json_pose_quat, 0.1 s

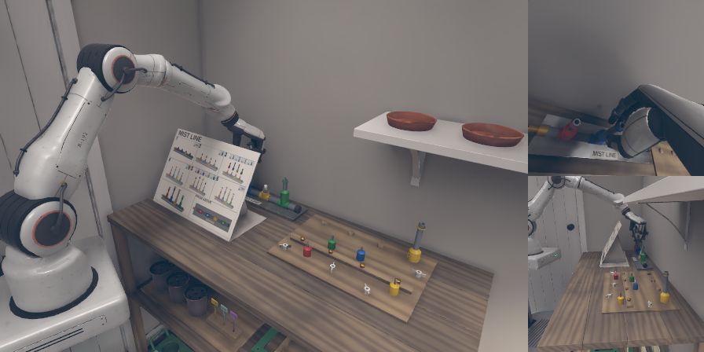R 747 294 150, -1 -1 -100, 100 -2 -1, 22, tips 21 45 176, 33 87 178, 9 89 178, -14 59 85, -31 57 77. Base. Camera 109 -727 639, 53 74 -41, 82 -57 2
{"arm": {"position": [0.747, 0.294, 0.150], "rotation": [0.000, 0.715, 0.699, -0.004], "gripper": 0.022, "thumb": [0.021, 0.045, 0.176], "index": [0.033, 0.087, 0.178], "middle": [0.009, 0.089, 0.178], "ring": [-0.014, 0.059, 0.085], "little": [-0.031, 0.057, 0.077]}, "base": [0.000, 0.000, 0.000]}

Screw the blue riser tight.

{"arm": {"position": [0.748, 0.293, 0.151], "rotation": [-0.002, 0.634, 0.773, 0.001], "thumb": [0.021, 0.044, 0.176], "index": [0.033, 0.088, 0.178], "middle": [0.009, 0.088, 0.177], "ring": [-0.014, 0.057, 0.091], "little": [-0.029, 0.054, 0.081]}}
